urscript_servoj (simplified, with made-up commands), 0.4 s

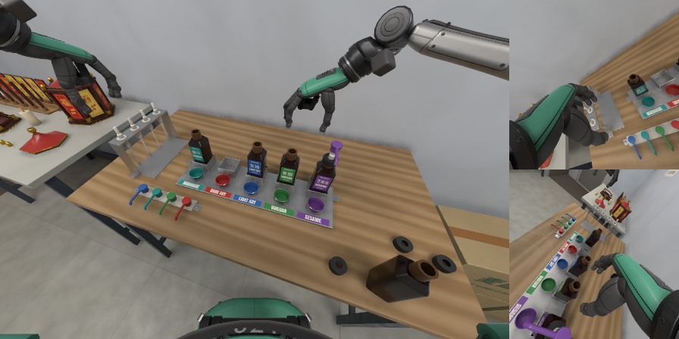R joints 109 52 -94 93 119 -64 -33, 520 -136 269, -2 2 -100, 34 94 1, 72, tips 15 3 124, 24 90 126, 6 90 126, -10 40 66, -21 39 59. L joints 101 76 -72 98 87 -76 11, 525 366 333, 0 1 -100, -98 21 0, 67, tips 15 -6 125, 24 -87 125, 6 -88 125, -10 -40 66, -21 -39 60. Torso joints 264. Base. Head 0 41. Camera 128 0 517, 68 0 -74, 0 -100 0
right: servoj([1.8963, 0.9125, -1.6390, 1.6252, 2.0707, -1.1169, -0.5695])
right: rq_move(64)
right: set_thumb([0.015, 0.003, 0.124])
right: set_index([0.024, 0.090, 0.126])
right: set_middle([0.006, 0.090, 0.126])
right: set_ring([-0.010, 0.040, 0.066])
right: set_little([-0.021, 0.039, 0.059])
left: servoj([1.7573, 1.3192, -1.2501, 1.7174, 1.5232, -1.3343, 0.1892])
left: rq_move(78)
left: set_thumb([0.015, -0.006, 0.125])
left: set_index([0.024, -0.087, 0.125])
left: set_middle([0.006, -0.088, 0.125])
left: set_ring([-0.010, -0.040, 0.066])
left: set_little([-0.021, -0.039, 0.060])
set_torso([0.264])
set_base([0.000, 0.000, 0.0000])
set_head([-0.0009, 0.7225])

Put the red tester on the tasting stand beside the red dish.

right: servoj([1.8965, 0.9133, -1.6388, 1.6263, 2.0707, -1.1164, -0.5690])
right: rq_move(63)
right: set_thumb([0.015, 0.004, 0.124])
right: set_index([0.024, 0.091, 0.126])
right: set_middle([0.006, 0.091, 0.126])
left: rq_move(79)
left: set_little([-0.021, -0.039, 0.059])
set_base([0.002, 0.015, -0.1743])
